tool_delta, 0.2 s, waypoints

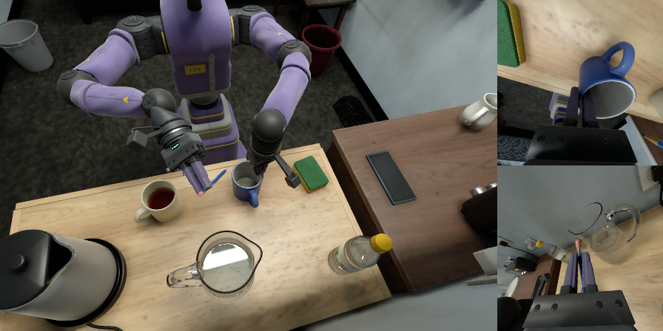R -59 436 199, 51 25 -82, -77 55 -31, 7. L 63 579 313, -1 100 0, -86 -1 -50, 6. Camera 667, 5 87 49, 100 -6 0

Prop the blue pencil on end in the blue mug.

R497489494513513500493 L500500501500500500494
